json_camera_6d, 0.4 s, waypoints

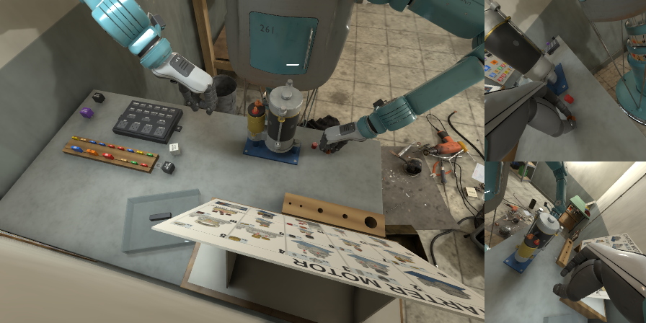R -94 -124 555, 4 52 86, 93 29 -22, 10, tips 15 29 124, 16 64 125, 6 44 74. L 283 -39 776, 0 52 85, 100 7 -4, 1, tips 15 -34 125, 16 -58 125, 6 -44 73. Base. Camera 668, -4 -52 -85
{"right": {"position": [-0.094, -0.124, 0.555], "rotation": [0.361, -0.805, 0.471, 0.932, 0.292, -0.215], "gripper": 0.010, "thumb": [0.015, 0.029, 0.124], "index": [0.016, 0.064, 0.125], "middle": [0.006, 0.044, 0.074]}, "left": {"position": [0.283, -0.039, 0.776], "rotation": [0.081, -0.851, 0.519, 0.997, 0.070, -0.040], "gripper": 0.001, "thumb": [0.015, -0.034, 0.125], "index": [0.016, -0.058, 0.125], "middle": [0.006, -0.044, 0.073]}, "base": [0.000, 0.000, 0.000]}

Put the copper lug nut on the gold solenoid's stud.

{"right": {"position": [-0.094, -0.124, 0.555], "rotation": [0.361, -0.804, 0.471, 0.932, 0.292, -0.215], "gripper": 0.010, "thumb": [0.015, 0.030, 0.125], "index": [0.015, 0.064, 0.125], "middle": [0.006, 0.044, 0.074]}, "left": {"position": [0.282, -0.049, 0.760], "rotation": [0.072, -0.851, 0.519, 0.997, 0.064, -0.034], "gripper": 0.000, "thumb": [0.016, -0.050, 0.119], "index": [0.018, -0.043, 0.120], "middle": [0.006, -0.044, 0.069]}, "base": [0.000, 0.000, 0.000]}
